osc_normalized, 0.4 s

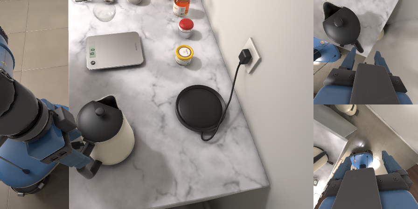R 682 -216 1144, 0 0 -100, 0 -100 0, 94. L 667 78 1183, 26 12 -96, 87 -46 18, 58. Camera 861 63 1645, -23 38 -90, 82 57 3

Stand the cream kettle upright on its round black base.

[0.000, 0.000, 0.000, 0.000, 0.000, 0.000, -1.00, -0.082, -0.114, -0.092, -0.057, -0.134, 0.412, -0.22]
